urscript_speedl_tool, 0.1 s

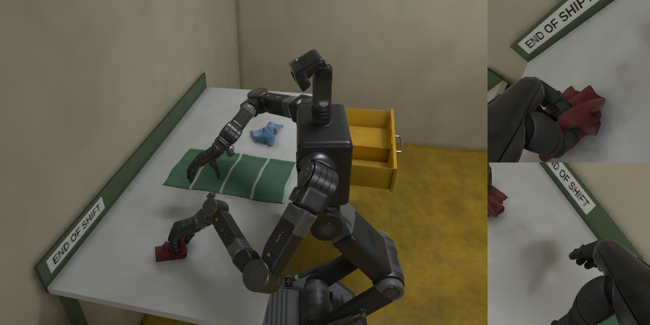R -204 1001 1382, -9 100 -2, -98 -9 -20, 96, tips 15 -12 123, 21 106 124, 4 106 125, -12 106 122, -28 104 102. L -281 1105 1124, -20 98 0, 98 20 0, 9, tips 16 -36 123, 21 -60 125, 4 -60 125, -13 -57 123, -28 -56 109. Base. Camera 1932, -3 56 83, 100 5 0

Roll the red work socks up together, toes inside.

speedl(in_tool([0.000, 0.000, 0.000, 0.00, 0.00, 0.00]), a=5) # right
rq_move(0) # right
set_thumb([0.000, 0.000, 0.000]) # right
set_index([0.000, 0.000, 0.000]) # right
set_middle([0.000, 0.000, 0.000]) # right
set_ring([0.000, 0.000, 0.000]) # right
set_little([0.000, 0.000, 0.000]) # right
speedl(in_tool([-0.002, 0.134, -0.042, -0.19, 0.02, 0.00]), a=5) # left
rq_move(255) # left
set_thumb([0.000, 0.000, 0.000]) # left
set_index([0.000, 0.000, 0.000]) # left
set_middle([0.000, 0.000, 0.000]) # left
set_ring([0.000, 0.000, 0.000]) # left
set_little([0.000, 0.000, 0.000]) # left
set_base([0.000, 0.000, 0.00])
